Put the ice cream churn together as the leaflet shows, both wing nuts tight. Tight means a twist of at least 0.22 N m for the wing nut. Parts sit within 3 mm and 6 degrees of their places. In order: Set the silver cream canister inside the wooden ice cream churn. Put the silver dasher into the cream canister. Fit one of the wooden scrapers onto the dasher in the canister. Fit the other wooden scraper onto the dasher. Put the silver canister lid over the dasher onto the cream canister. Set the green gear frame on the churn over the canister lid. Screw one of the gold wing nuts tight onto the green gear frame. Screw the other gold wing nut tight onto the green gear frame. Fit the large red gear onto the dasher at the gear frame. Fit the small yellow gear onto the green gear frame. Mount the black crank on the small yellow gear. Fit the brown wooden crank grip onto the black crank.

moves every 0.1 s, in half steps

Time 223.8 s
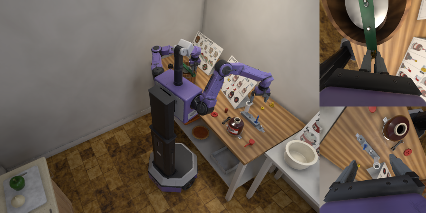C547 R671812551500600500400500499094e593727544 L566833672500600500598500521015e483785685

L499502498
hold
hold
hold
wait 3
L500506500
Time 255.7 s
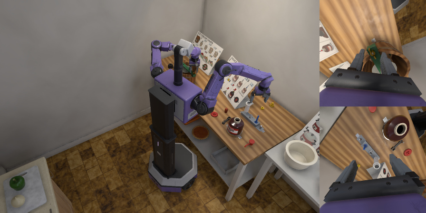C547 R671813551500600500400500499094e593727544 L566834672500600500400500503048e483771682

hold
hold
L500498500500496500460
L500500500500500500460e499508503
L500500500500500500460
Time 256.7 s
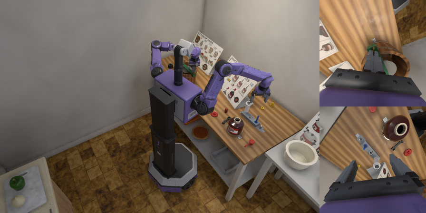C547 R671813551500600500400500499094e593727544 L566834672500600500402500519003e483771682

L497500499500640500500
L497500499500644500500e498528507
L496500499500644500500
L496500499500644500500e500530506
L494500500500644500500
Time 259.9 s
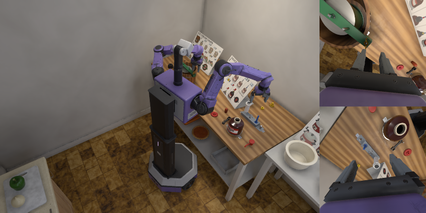C547 R671812551500600500400500499094e593727544 L571825663500600500585500448040e491784685

L556524378500522500500
L551542382500522500500
L547552383500522500500e595522475
L547558383498522501500e594534471
L547560383497522499500e594538465
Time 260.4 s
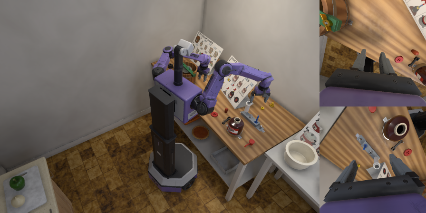C547 R671813551500600500400500499094e593727544 L582833638499600501576501435040e511787681

L548560385499522498500e591536457
L546562386499522498500e589536451
L546562386499520498500e589540443
L546562384499520498500e586544435
L546564386499522498500e582546429
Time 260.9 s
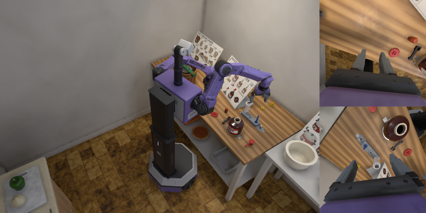C547 R671812551500600500400500499094e593727544 L592846614499600500565501424040e530794670

L546566386499522498500e577546422
L544566386499522498500e571548415
L544566386499522498500e564550409
L544566386499522498500e558548403
L536554406499518498500e544542416
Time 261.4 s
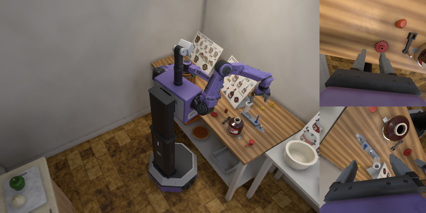C547 R671812551500600500400500499094e593727544 L602859590499600501552501414040e546804652

L523534442e525524448
hold
hold
L501502502
hold
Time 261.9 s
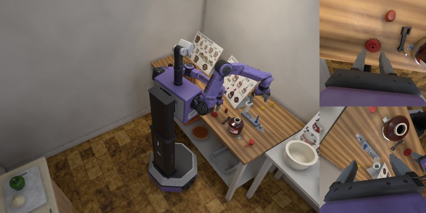C547 R671812551500600500400500499094e593727544 L604864583500600500548501412040e549807646

hold
hold
hold
hold
L500532500
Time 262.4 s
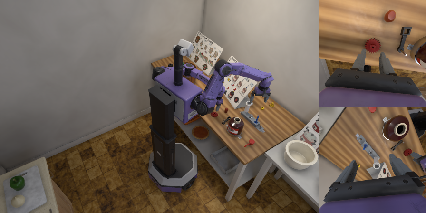C547 R671812551500600500400500499094e593727544 L605864583500600500548500412040e549807646

L500562500
L500582500e489548491
L500576500
L500558500
L498538501
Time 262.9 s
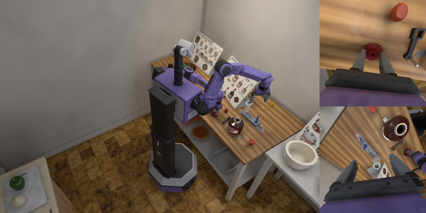C547 R671812551500600500400500499094e593727544 L605878583499600500548501412040e548814644

L499520498
hold
hold
L500500500500502500460
hold
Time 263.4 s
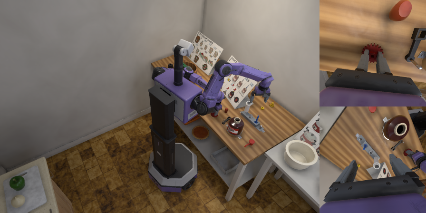C547 R671812551500600500400500499094e593727544 L605880583500600500547500412019e548815643

hold
hold
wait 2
L496468512500494500500e494488519
L488436527500488500500e491470537
L479412558500476500500e480450566
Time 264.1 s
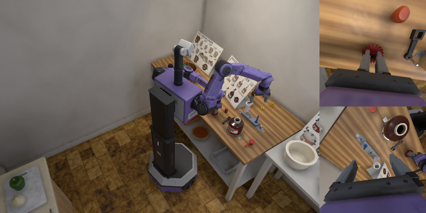C547 R671813551500600500400500499094e593727544 L604874585500600500551500414020e547814645

L468412582500468500500e466444583
L461414604500460500500e451440594
L456416609499456503500e441438594
L457416611501454502500e437438584
L457418611501454502500e431438578
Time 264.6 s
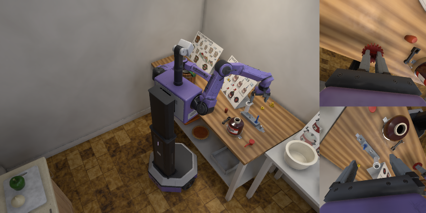C547 R671812551500600500400500499094e593727544 L596857606501600500573499432020e537802664

L457418611501456502500e425440571
L457418611501456502500
L457416611501456502500
L457416611501454502500e413438550
L457416611501454502500e413446542
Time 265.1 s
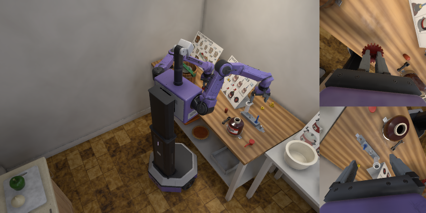C547 R671813551500600500400500499094e593727544 L587840629500600500591500459020e520789677

L457418611501454502500
L456420614501456502500
L454424614500456500500
L450430616500456500500e409466518
L447436619500454500500e410474513
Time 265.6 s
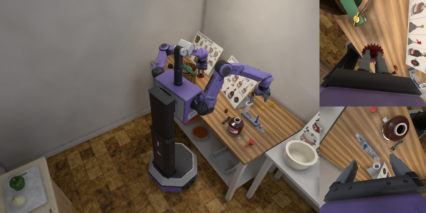C547 R671812551500600500400500499094e593727544 L577824652501600500599499489020e501779683

L444444622501454502500e415484510
L440452623501454502500
L436460625501456502500
L434464625500456500500
L432472626500454500500
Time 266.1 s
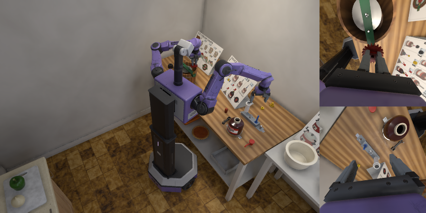C547 R671812551500600500400500499094e593727544 L564815678500600500598500521020e483776684

L431482622501454502500e435512496
L434518611501456502500e442522496
L440554592501460502500e446536497
L455584561501470502500
L475590532
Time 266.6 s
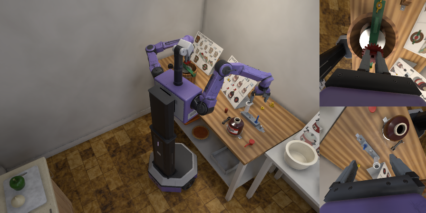C547 R671812551500600500400500499094e593727544 L552823697499600499588501548020e471781683

L489566512
hold
L500510500
hold
hold
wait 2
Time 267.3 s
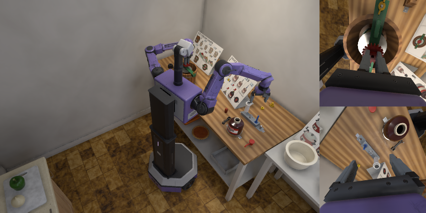C547 R671812551500600500400500499094e593727544 L551830698499600500587501549020e469784683

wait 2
L499506498
L499514496
L499518496
L499518498
hold
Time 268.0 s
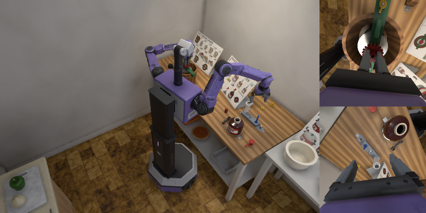C547 R671812551500600500400500499094e593727544 L551832698499600500587501549020e469785683

hold
hold
hold
L500510500
L500518500
L499518498
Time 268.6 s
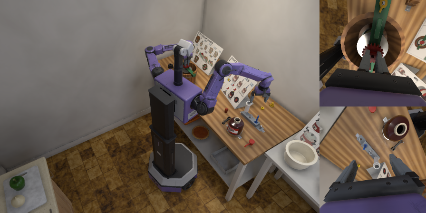C547 R671812551500600500400500499094e593727544 L551834698499600500587501549020e469785683

L499510498
hold
hold
B500500501
L500500500 B500500504
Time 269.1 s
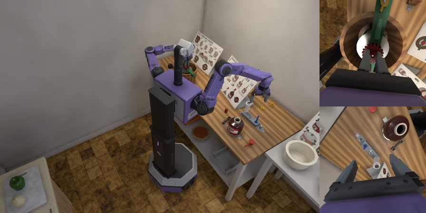C547 R671812551500600500400500499094e593727544 L551836698499600500587501549020e469785683

B500500510
B500500518
B500500526
L477500506 B500500535
R484490503 B500500543
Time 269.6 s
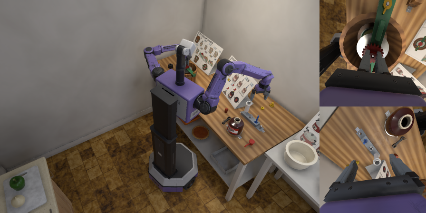C547 R674814558499600500400499494094e593727548 L550835698504600499585497553020e463786681

R477484501 L478496503501500497500 B500500499
R479486501
hold
hold
L480498503499500504500
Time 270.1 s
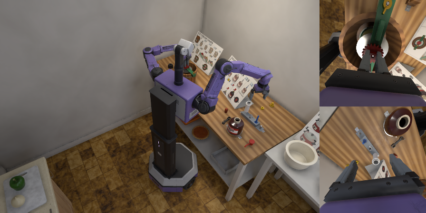C547 R672813559500600500400500494094e593727548 L550835698507600500585495553020e463786681

hold
hold
hold
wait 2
L491498499500500500500
hold
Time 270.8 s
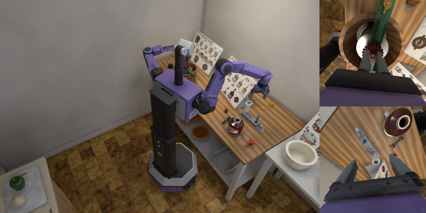C547 R672813559500600500400500495094e593727548 L550835698507600499585494553020e463786681

hold
L491498499500500500500
hold
L491498499499500503500
L493498498500504506500
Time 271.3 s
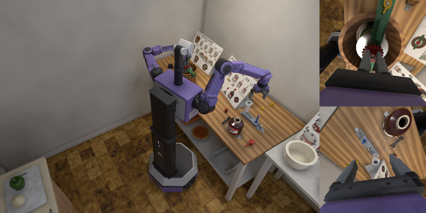C547 R671813559500600500400500494094e593727548 L550835698508600500585493553020e463786681

L495500497500506513500
L497500497501508516500
L497502497499506515500
L497500497499504511500
L497500497
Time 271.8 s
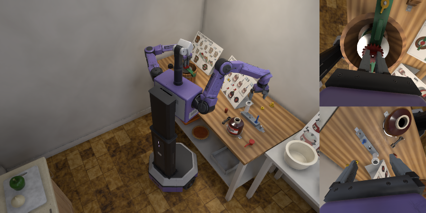C547 R671813559500600500400500495094e593727548 L551835698500600499587500549020e468785682

hold
hold
hold
L499502496
L501504496
hold
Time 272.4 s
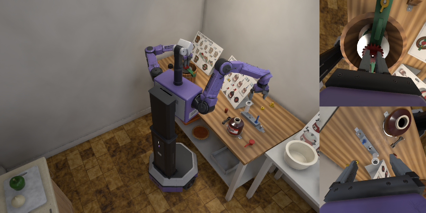C547 R671812559500600500400500495094e593727548 L551836698499600499587501549020e469784682

hold
hold
L499502498498500501516
hold
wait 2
L500496500
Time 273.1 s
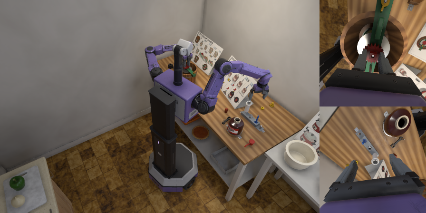C547 R671812558500600500400500495094e593727548 L551836697499600499587502549036e469785682

L496472501
L487444506500498500500
L461426517502492499500
L434424528502484499500
L409438537500480500500
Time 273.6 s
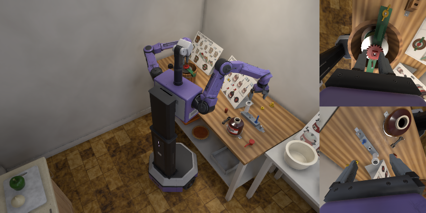C547 R671813558500600500400500495094e593727548 L546826700499600499585501552036e465781681

L394454544500478500500
L387470546500476500500
L384478549501476502500
L383482547501476502500
L383482547501476502500
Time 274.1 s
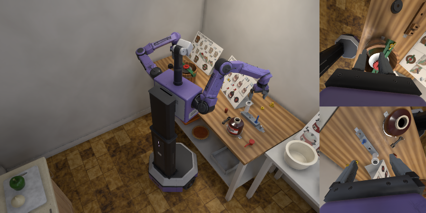C547 R671812559500600500400500495094e593727548 L523818709500600500575500566036e449783675

L383482547500476500500
L382482550500476500500
L384478551500476500500
L390476549501478502500
L423480534501484502500
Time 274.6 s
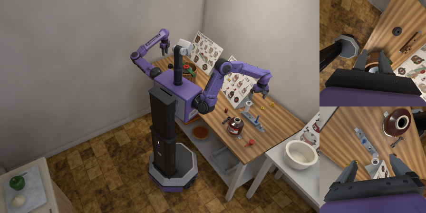C547 R671812558500600500400500495094e593727548 L499814719500600500563500578036e438788668

L458490518
hold
hold
hold
hold
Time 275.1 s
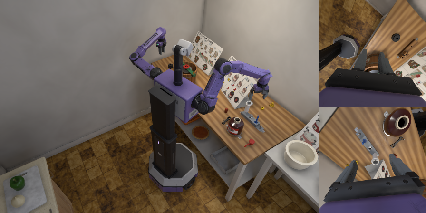C547 R671812558500600500400500495094e593727548 L493813721500600500560500580036e437789667

B500500504
B500500514
B500500529
R499500503 L496500501 B500500544
R497498505 L494500500 B500500557
